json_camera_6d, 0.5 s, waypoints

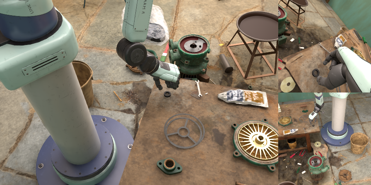R 104 -25 962, 8 63 77, 98 -17 3, 21, tips 16 22 124, 15 73 125, 6 43 74, -10 41 66, -22 39 59. Camera 1187, -6 -64 -77
{"arm": {"position": [0.104, -0.025, 0.962], "rotation": [-0.155, -0.757, 0.635, 0.984, -0.174, 0.034], "gripper": 0.021, "thumb": [0.016, 0.022, 0.124], "index": [0.015, 0.073, 0.125], "middle": [0.006, 0.043, 0.074], "ring": [-0.010, 0.041, 0.066], "little": [-0.022, 0.039, 0.059]}}

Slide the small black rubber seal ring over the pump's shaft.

{"arm": {"position": [0.107, 0.000, 0.993], "rotation": [-0.156, -0.757, 0.635, 0.984, -0.174, 0.034], "gripper": 0.021, "thumb": [0.015, 0.022, 0.124], "index": [0.015, 0.072, 0.125], "middle": [0.006, 0.043, 0.075], "ring": [-0.010, 0.040, 0.066], "little": [-0.021, 0.039, 0.059]}}
